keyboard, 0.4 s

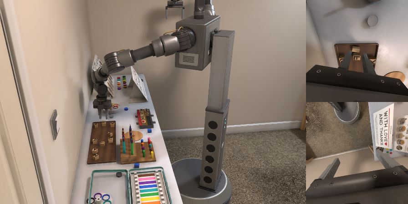R 163 317 2191, 0 100 0, -99 0 -12, 110. L -335 870 1631, 1 100 0, 99 -1 -11, 33. Base. Camera 1706, 0 42 91, 100 1 0

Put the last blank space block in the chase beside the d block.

L> a3 f5 s1 q1
